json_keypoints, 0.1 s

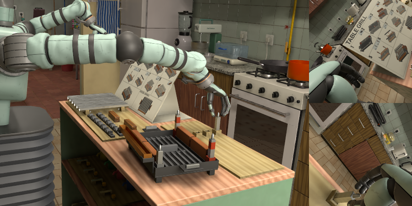R 711 -340 964, -3 -24 -97, 99 -12 0, 23, tips 12 22 105, 17 57 105, 4 57 105. L 509 370 1117, 0 -1 -100, -90 44 0, 40, tips 13 -13 104, 18 -65 105, 3 -66 105. Base. Camera -73 -1350 1340, 44 85 -27, 89 -45 4
{"right": {"points": [714.6, -311.0, 1080.4, 689.9, -337.5, 964.0, 732.4, -342.4, 963.9], "thumb": [12.4, 21.9, 104.8], "index": [17.3, 57.0, 105.1], "middle": [3.8, 57.5, 105.4]}, "left": {"points": [508.9, 371.2, 1237.4, 481.9, 383.3, 1117.3, 535.7, 357.3, 1117.4], "thumb": [12.9, -13.1, 104.3], "index": [17.8, -65.4, 105.2], "middle": [3.2, -65.6, 105.0]}, "base": [0.0, 0.0, 0.000]}

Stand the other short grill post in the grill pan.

{"right": {"points": [714.5, -311.2, 1068.9, 690.1, -337.8, 952.5, 732.2, -342.7, 952.5], "thumb": [12.5, 23.8, 104.7], "index": [17.3, 56.1, 105.1], "middle": [3.8, 56.0, 105.4]}, "left": {"points": [509.2, 371.5, 1237.1, 482.2, 383.5, 1117.0, 536.1, 357.5, 1117.2], "thumb": [13.0, -12.9, 104.2], "index": [17.7, -65.4, 105.1], "middle": [3.3, -65.6, 105.0]}}
